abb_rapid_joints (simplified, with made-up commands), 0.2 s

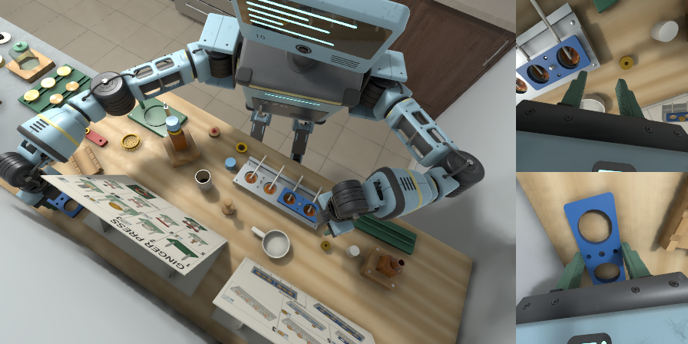R joints 114 56 -86 35 -91 87 88, 552 -657 15, 0 -1 -100, -94 34 0, 57. L joints 126 39 -89 108 96 -94 9, 485 164 105, 0 1 -100, 86 51 0, 46. Torso joints 370. Base. Camera 752 -49 888, -45 -1 -89, -19 98 8
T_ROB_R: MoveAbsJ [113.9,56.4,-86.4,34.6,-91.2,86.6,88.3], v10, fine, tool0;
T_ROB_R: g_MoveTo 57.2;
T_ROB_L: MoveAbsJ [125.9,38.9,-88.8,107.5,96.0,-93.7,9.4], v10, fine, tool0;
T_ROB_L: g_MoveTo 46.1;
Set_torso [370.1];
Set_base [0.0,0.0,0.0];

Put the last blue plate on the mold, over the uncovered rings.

T_ROB_R: MoveAbsJ [114.0,56.5,-86.4,34.7,-91.3,86.7,88.3], v10, fine, tool0;
T_ROB_R: g_MoveTo 47.2;
Set_base [-0.2,-0.1,0.0];
